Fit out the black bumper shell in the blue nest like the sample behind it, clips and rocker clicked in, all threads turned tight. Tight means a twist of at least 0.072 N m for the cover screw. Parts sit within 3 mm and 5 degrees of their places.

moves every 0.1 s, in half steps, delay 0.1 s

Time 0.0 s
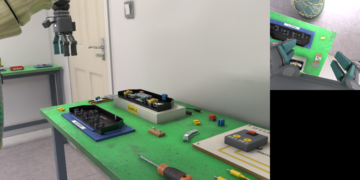C513 R425525530500600499446501584112e500443440

hold
R506500493500504500500
R519500484499512503500
R541500467498526505500
R566500449497542508500
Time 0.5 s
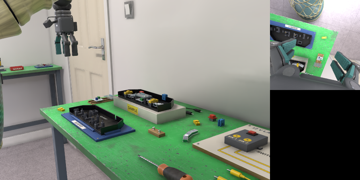C513 R428525528499600499451501587112e502443438

R582504436497552510500
R592512428497558510475
R594526427498558511500
R595538429498558511460
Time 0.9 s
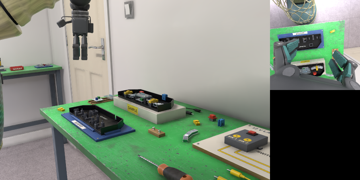C513 R446527514492600499489500599091e512443418

R593546430500558511500
R589550431502556510463
R587550432502556510500
R589550431504556509500
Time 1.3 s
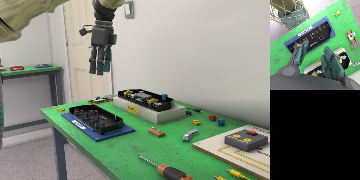C513 R466538499484599505531500595040e521449392

R590550433503556507500
R589550431505556507500
R588550434507556506500
R587550432507554506500
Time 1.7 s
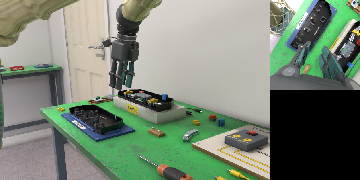C513 R485549484482597516568500573038e525457367

R587550432507554506500
R588550434508554505500
R588546434510556503500
R590540433509556501500
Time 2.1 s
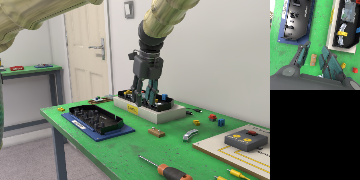C513 R504560470487595529592501540038e524466342

R589530431509556501500
R590522433509556501500
R583514438508552499500e470534422
R572510447507544497500
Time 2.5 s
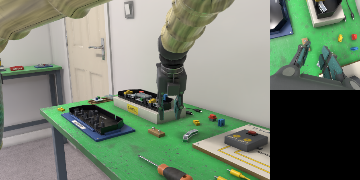C513 R524566455499592539600501499038e518473321

R552508463506532498500
R532506477504520499500
R517504489501512497500
R507502497
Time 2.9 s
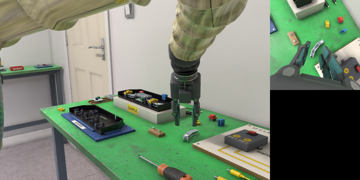C513 R534568447509591542598501478038e513478311

hold
R500502500
R500502500
R498502501
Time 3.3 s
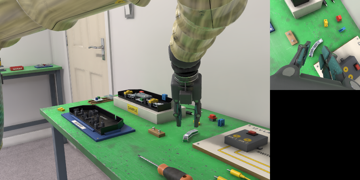C513 R534569447510591541597500477038e513478310

hold
hold
hold
hold
R498508501500500500490
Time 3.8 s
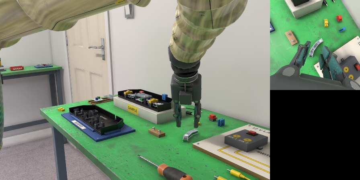C513 R534569447510591541597500477038e513479310

R494518500
R492530501
R492534501
R494534502
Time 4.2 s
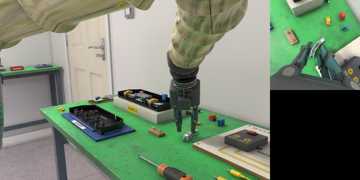C513 R533574447510591541597500477028e514479311

R498530501
R500520500
R500510500
hold
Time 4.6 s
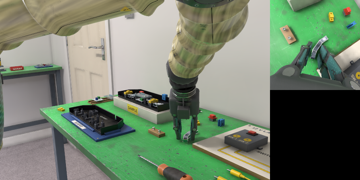C513 R533579447510591541597500477028e515481313

R498500501
R498500501500500500481
hold
hold
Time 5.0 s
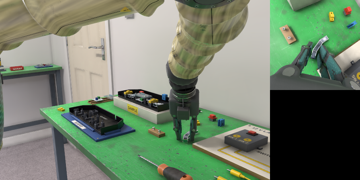C513 R533580447510591541597500477018e515481313

hold
hold
R500498500500500500494
hold
hold
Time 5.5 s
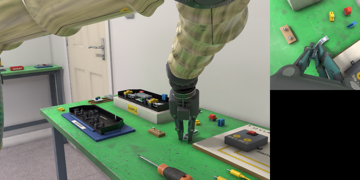C513 R533580447510591541597500477014e515481313

R498500501
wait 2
R499490503
R493480505500498500500
R480464514500492500500
R464452524500486500500
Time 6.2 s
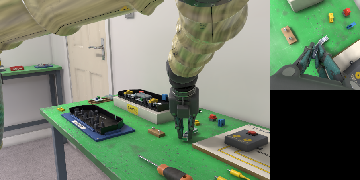C513 R532578447509591541597500477014e515481313

R444444539498480501500e507476519
R425444550498474501500
R414454559500468500500
R406468562500464500500
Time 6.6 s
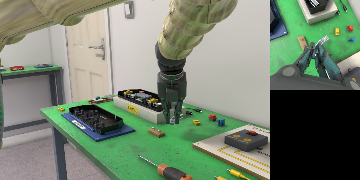C513 R521567455504591542600500491014e516475317

R403482565500464500500
R401494566501464502500
R402500568501462502500e529488587
R401500566501462502500
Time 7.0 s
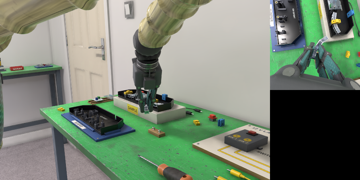C513 R501562468493591541598500518014e521468333

R401500566503464501500
R401500566503464501500
R403500565500464500500
R405502565500464500500
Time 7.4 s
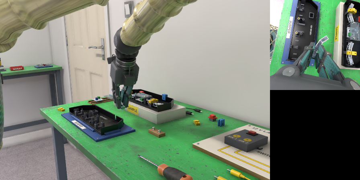C513 R480562482482591538590500544014e526465355

R405500565501464502500
R406500562501466502500
R413506557501468502500e502514604
R423510551503472501500e499522592
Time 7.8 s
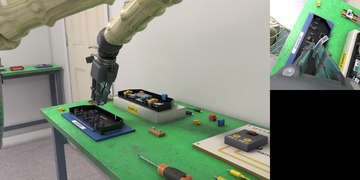C513 R459562496472591531575500566014e528464380

R438516539503478501500
R455520528500484500500
R471520520500490500500
R484516513500494500500
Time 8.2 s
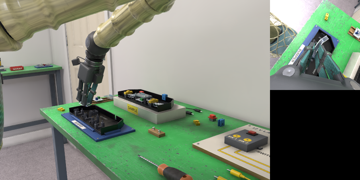C513 R445565504467591526563500578014e527467398

R493512505
R498508501502498499500
hold
R498500501500500500500
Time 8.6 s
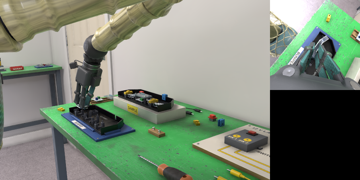C513 R443568506466591525560500580014e527469401

R498502501
R500504500
hold
hold
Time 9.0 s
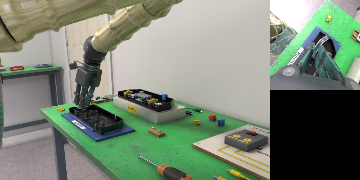C513 R443569506466591525560500580014e527469402

hold
hold
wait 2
R496510500
R494518500499498498500
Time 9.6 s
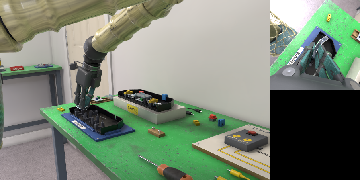C513 R443569506466591525560500580014e527469402

R496514500
R498508501
hold
R500506500
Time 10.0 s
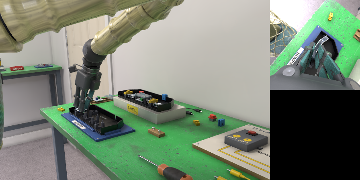C513 R442572506467591525559500580014e527470403

R500510500
R498512501
R498512501
R500512500
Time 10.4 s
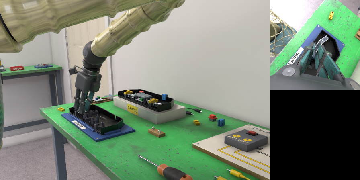C513 R442574506467591525559500580014e527471404

hold
R500502500
hold
hold
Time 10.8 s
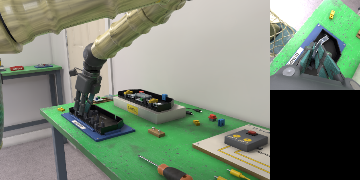C513 R442575506467591525560500580014e527472404

R500502500500500500510
R500502500500500500506
hold
R498500501
hold
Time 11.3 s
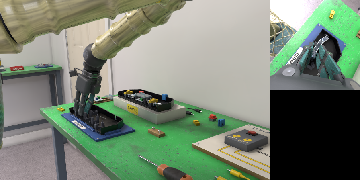C513 R442575506466591525560500580020e527472404

hold
hold
R498492501
R495482504499500498500
R487470516496502495500
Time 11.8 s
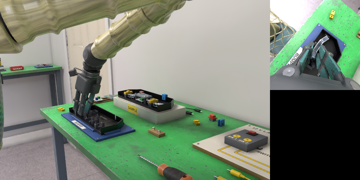C513 R442575506467591525560500580020e527472404

R473462530493502492500
R455462550489502487500
R441472564486502480509e440446622
R432484574483504479500e429464639
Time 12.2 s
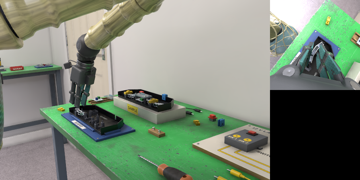C513 R437568512472594521560500580020e522463415

R428494575483504479513e416474644
R430504574483504479500
R433514571483504479500
R444520560486502482500
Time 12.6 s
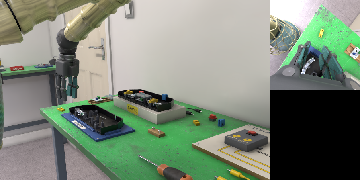C513 R422566528489599509563500578038e504456445

R457522544490502487500
R474520527495502493500
R487514516499500496500
R494508507
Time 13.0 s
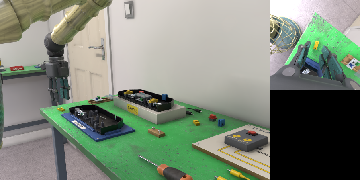C513 R413570538499600500564501577038e489457463

hold
R500502500500500500500
R502504499
R500504500
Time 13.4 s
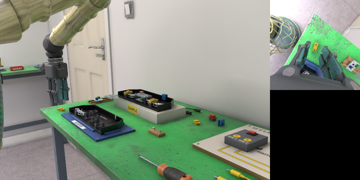C513 R412572539500600500564500577038e488457465

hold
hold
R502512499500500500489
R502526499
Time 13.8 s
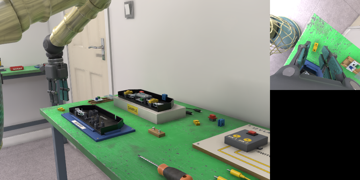C513 R412572539500600500564500577038e488458465

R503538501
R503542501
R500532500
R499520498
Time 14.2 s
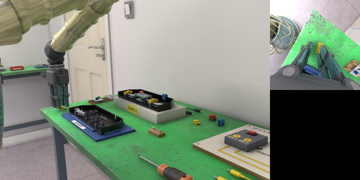C513 R413579539500600500564500577027e488462467

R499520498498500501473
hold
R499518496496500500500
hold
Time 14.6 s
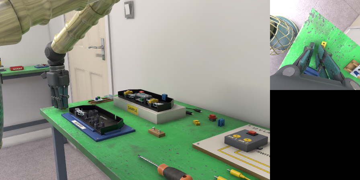C513 R413580539500600502564499577002e488462467

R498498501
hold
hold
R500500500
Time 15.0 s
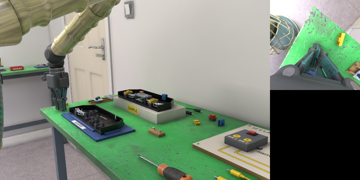C513 R412582539500600500564500577000e487463468

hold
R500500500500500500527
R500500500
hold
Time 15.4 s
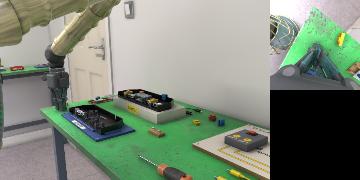C513 R413582539500600500564500577008e487463468

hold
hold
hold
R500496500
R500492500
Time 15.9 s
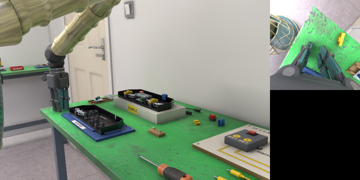C513 R413582539500600500564500577027e488463468

R500484500
R500474500
R500468500500500500511
R500466500
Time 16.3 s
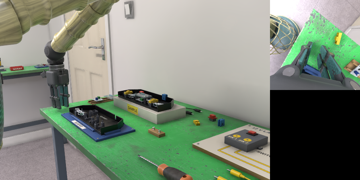C513 R413578539500600500564500577027e488461467

R500470500
R500480500
R500490500
R500496500
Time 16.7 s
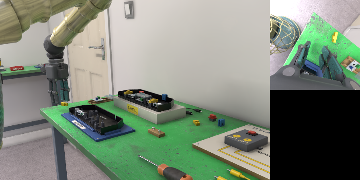C513 R413572539500600500564500577038e488458465

hold
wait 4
R498494501503504501500
R497490503504508505500
R497486510511518513500
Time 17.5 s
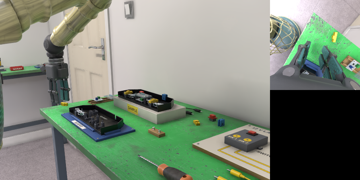C513 R412572539500600500565500576038e488457465

R498486516521530520500
R497490520531542524500
R494494524539550528500
R494496524539550523500
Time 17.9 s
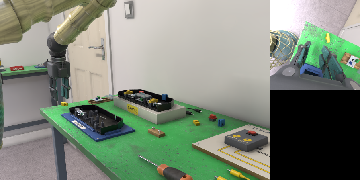C513 R412569543489598516579499561038e494457458

R497498520535544519500
R496500519534540515500e519518488
R496500519534538510500e534562493
R499498520535538508500
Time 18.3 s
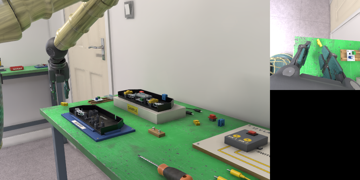C513 R411569547486588545595499531038e497456454

R497500520537540507507
R497500525544548502500
R497502527549554498511
R497502527551554493500
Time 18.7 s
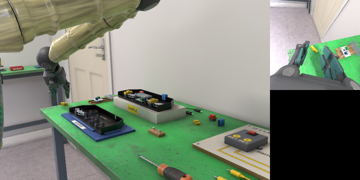C513 R411569552500572570600499500045e504478455

R497504525548550490500
R496504519539542489500
R496504512530534488500
R498506507520524490500
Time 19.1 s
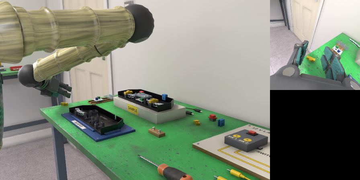C513 R411569557531545584594500465052e497499467

R498506505512514493500
R500504504507508495500
hold
R500500500
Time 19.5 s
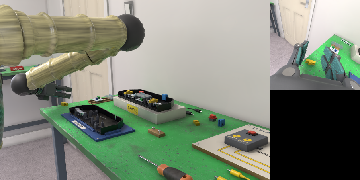C513 R410571558543535583589500454052e491505474

hold
R500502500
R500504500
R500504500
hold
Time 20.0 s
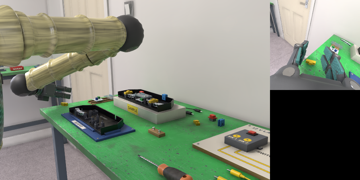C513 R410571558544535583589500454052e490505474

hold
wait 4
R498510501500502500497
R498520501
R499530503
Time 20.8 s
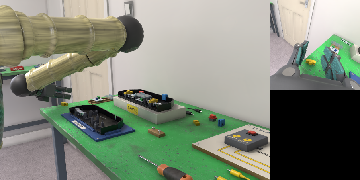C513 R410572558544535583588500453049e490506474

R500532500
R499526498
R498516501e495504504
hold
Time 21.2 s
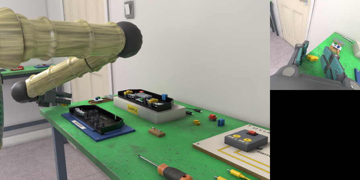C513 R410578559544534583588500453049e489510475

hold
hold
R500500500500500500479
R500500500
hold
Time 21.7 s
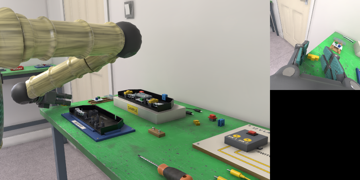C513 R410579559544534583588500453049e488510475

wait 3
R500500500500500500492
hold
hold
R499492498
R501482497496500501500
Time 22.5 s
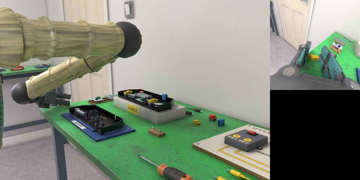C513 R410579559544534583588500453035e488510475

R505472496484500508500
R510464492472500515500
R518462486454500526500
R521468481442500533500
